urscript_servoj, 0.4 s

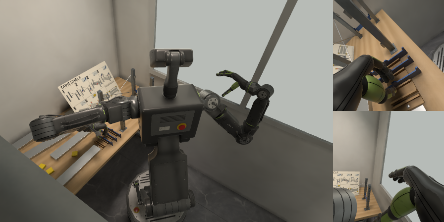R joints 155 138 -63 135 144 -95 27, 118 -318 1246, 41 65 -64, 81 7 58, 96, tips 15 -12 123, 21 106 124, 4 106 125, -13 107 122, -28 104 102. L joints 71 112 -122 129 101 -16 -55, 200 357 841, 1 0 -100, -71 70 -1, 15, tips 15 -32 125, 23 -61 125, 7 -62 125, -10 -40 66, -21 -39 59. Torso joints 456. Base. Camera -661 221 1863, 69 -22 -69, -23 -97 8
servoj([2.7083, 2.4162, -1.1021, 2.3564, 2.5083, -1.6520, 0.4703]) # right
rq_move(0) # right
set_thumb([0.015, -0.012, 0.123]) # right
set_index([0.021, 0.106, 0.124]) # right
set_middle([0.004, 0.106, 0.125]) # right
set_ring([-0.013, 0.107, 0.122]) # right
set_little([-0.028, 0.104, 0.102]) # right
servoj([1.2415, 1.9582, -2.1271, 2.2494, 1.7637, -0.2868, -0.9643]) # left
rq_move(216) # left
set_thumb([0.015, -0.032, 0.125]) # left
set_index([0.023, -0.061, 0.125]) # left
set_middle([0.007, -0.062, 0.125]) # left
set_ring([-0.010, -0.040, 0.066]) # left
set_little([-0.021, -0.039, 0.059]) # left
set_torso([0.456])
set_base([0.000, 0.000, 0.0000])

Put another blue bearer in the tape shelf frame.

servoj([1.2365, 1.9476, -2.1231, 2.2474, 1.7519, -0.2809, -0.9468]) # left
rq_move(215) # left
set_thumb([0.015, -0.031, 0.124]) # left
